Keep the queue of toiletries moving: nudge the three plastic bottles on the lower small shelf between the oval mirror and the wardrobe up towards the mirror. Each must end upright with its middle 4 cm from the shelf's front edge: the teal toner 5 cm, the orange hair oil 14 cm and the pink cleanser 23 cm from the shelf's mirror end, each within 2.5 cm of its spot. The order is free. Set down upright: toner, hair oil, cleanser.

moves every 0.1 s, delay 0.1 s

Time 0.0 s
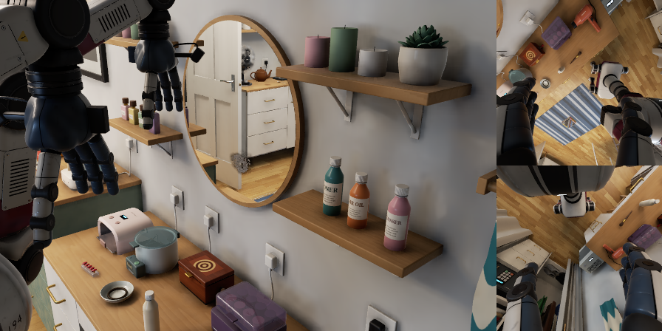C521 R444561380500600500510500599126t500425645i523574647m500574647r477574647e406537319 L454554476500600500490500401126t500576645i523426647m500426647r477426647e407534425

hold
L501501501
L504503502501500499500
L509506505503499498500
L514510509504499497500
L520514513506499495500e502500501
L526518516507498493500e501500501
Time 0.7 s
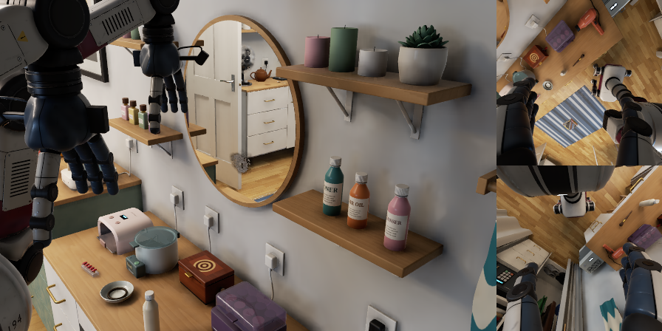C521 R444561380500600500510500599126t500425645i523574647m500574647r477574647e406537319 L458556478503600504491504401126t500576645i523426647m500426647r477426647e408534424

L531521518508497491500e503501499
L536524520510497490500e504501498
L539526520511497488500e504502497
L542527520512497487500e505502496
L544527519512497486500e505502496
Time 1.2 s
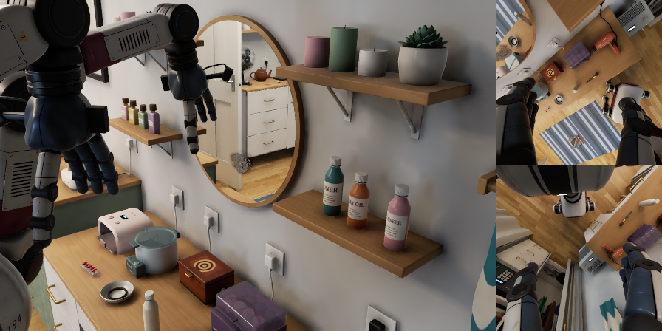C521 R444561380500600500510500599126t500425645i523574647m500574647r477574647e406537319 L475568488517597519497520402126t500576645i523426647m500426647r477426647e410535425

L544527517512498484500e505502496
L543527514512498483500e505503495
L543526511512498482500e505503495
L541524508512498481500e505502496
L537522505511499481500e505502496
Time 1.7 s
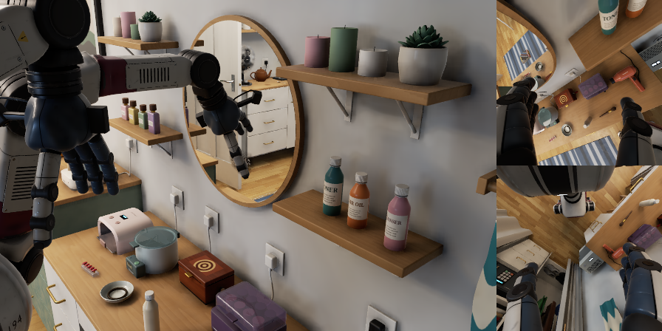C521 R444561380500600500510500599126t500425645i523574647m500574647r477574647e406537319 L499582498540582540510539409126t500576645i523426647m500426647r477426647e414536423

L533519501510500481500e505502496
L529517497509500481500e505503496
L525515493508501481500e504503497
L521512491507501482500e504502497
L516509490506502484500
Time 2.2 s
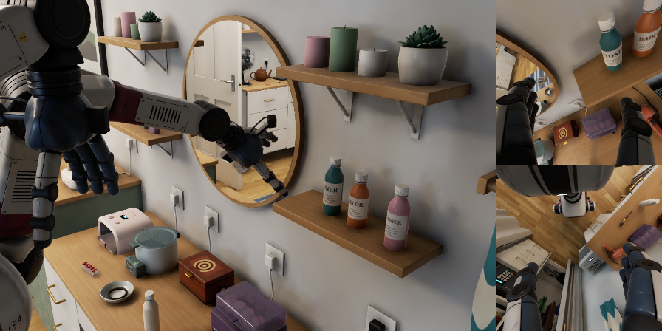C521 R444561380500600500510500599126t500425645i523574647m500574647r477574647e406537319 L516592498563557552525549416126t500576645i523426647m500426647r477426647e418538422

L512508489506503485500
L509507489505502487500
L507505489503502489500
L505504490502502491500
L502502492502502493500
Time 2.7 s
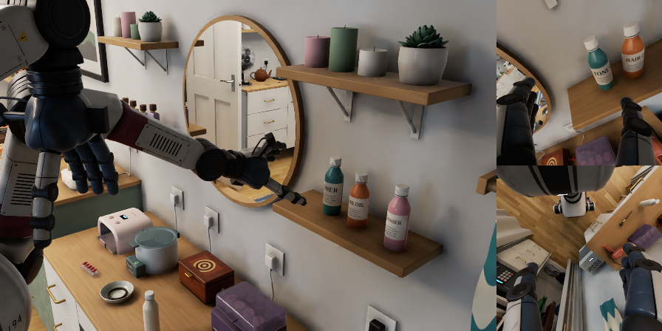C521 R444561380500600500510500599126t500425645i523574647m500574647r477574647e406537319 L523595492577534554535549420126t500576645i523426647m500426647r477426647e420539421

L502501494501502495500
L501501497501501497500
hold
hold
Lt500499500i500501500m500501500r500501500
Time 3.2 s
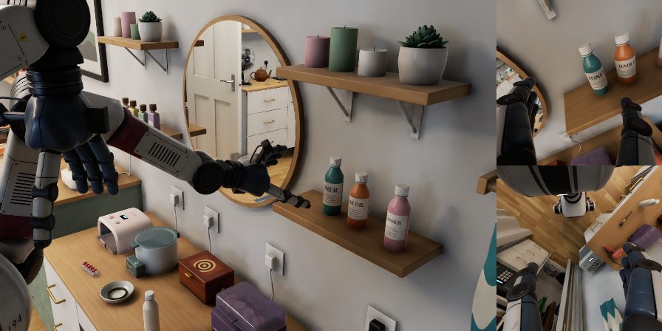C521 R444561380500600500510500599126t500425645i523574647m500574647r477574647e406537319 L524596490580526553537548421126t500576645i523426647m500426647r477426647e421539421

L501500500499501499500t500491500i500509500m500509500r500509500
L501501501497502497500t500488500i500512500m500512500r500512500
L502503503495504494500t500489500i500511500m500511500r500511500
L503504504493507492500t500491500i500511500m500511500r500511500
L504505504491508491500t500493500i500511500m500511500r500511500e490496553
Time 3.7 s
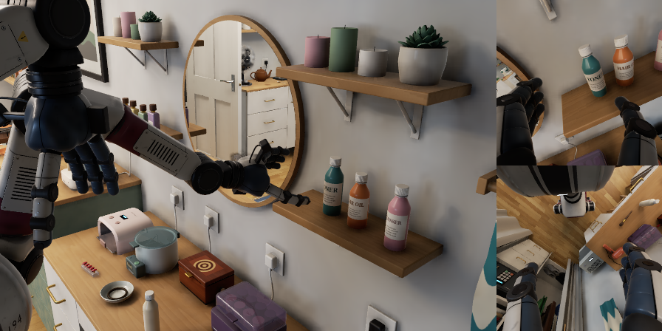C521 R444561380500600500510500599126t500425645i523574647m500574647r477574647e406537319 L525596490583524550537543418110t500565645i523438647m500438647r477438647e419538428

L504504504490509489500t500494500i500511500m500511500r500511500e490500558
L505504504489510489500t500494500i500511500m500511500r500511500e490505562
L505505504489510489500t500493499i500511500m500511500r500511500
L505505505490509488500t500492499i500510500m500510500r500510500
L505505504490509488500t500491500i500504500m500504500r500504500e496517549
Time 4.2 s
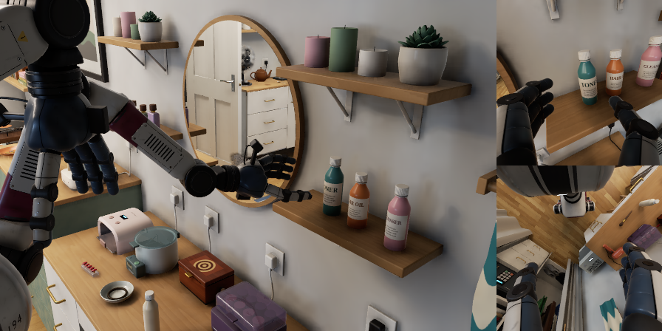C521 R444561380500600500510500599126t500425645i523574647m500574647r477574647e406537319 L527598492593515532529521407085t500556646i523453647m500453647r477453647e414538457

L504505503491509489500t500491500i500503500m500503500r500503500e498517539
L503504503492508491500t500490500r500502500e499517534
L503503503494506493500t500495500i500505500m500505500r500505500e499513526
L502502502496504496500t500499500i500501500m500501500r500501500
Lt500497500i500502500m500502500r500502500
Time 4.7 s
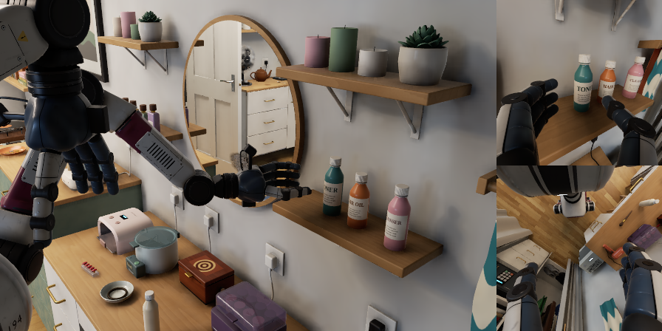C521 R444561380500600500510500599126t500425645i523574647m500574647r477574647e406537319 L530600493598501517517502402067t500545645i523460647m500460647r477460647e413547477

Lt500485498i500507499m500507499r500506499
Lt500497500i500499500m500499500r500499500
Li500498500m500498500r500498500
hold
Lt500503500
